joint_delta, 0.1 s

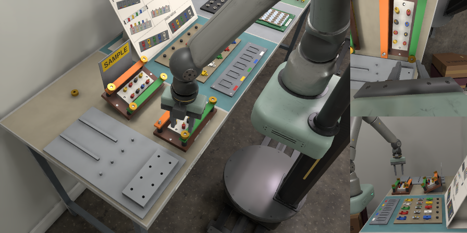R joints -81 27 -25 114 17 42 121, 272 396 105, 0 1 -100, -97 -23 0, 40. Torso joints 499. Base. Camera 18 841 755, 34 -54 -77, -84 -55 2

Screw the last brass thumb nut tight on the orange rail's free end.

R571505535445479522343500 B500500500
